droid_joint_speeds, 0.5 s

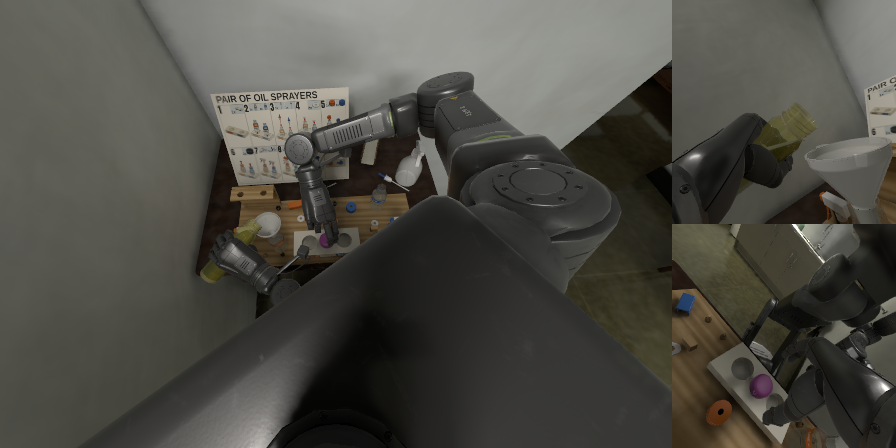R joints 65 45 -94 101 109 -84 -114, 275 -174 875, -6 7 -100, -96 26 8, 86, tips 15 -4 124, 23 98 125, 7 97 125, -10 40 66, -21 39 59. L joints -8 7 -51 100 -98 -69 108, 382 50 911, 86 9 -50, -44 -36 -82, 0, tips 16 -40 120, 20 -52 124, 5 -45 121, -12 -47 120, -28 -64 109. Torso joints 382. Base. Head -36 64. Camera 40 -37 1452, 35 -25 -90, -59 -81 0

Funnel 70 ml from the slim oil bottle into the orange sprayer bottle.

[-0.16, 0.33, 0.20, -0.20, 0.60, 0.30, 0.15, 0.08, 0.000, 0.000, 0.000, 0.000, 0.000, 0.000, 0.000, 0.000, 0.000, 0.000, 0.000, 0.000, 0.000, 0.000, 0.000, 0.00, 0.00, 0.00, 0.00, 0.00, 0.00, 0.00, 1.00, 0.000, 0.000, 0.000, 0.000, 0.000, 0.000, 0.000, 0.000, 0.000, 0.000, 0.000, 0.000, 0.000, 0.000, 0.000, 0.000, 0.000, 0.000, 0.000, 0.00, 0.00]
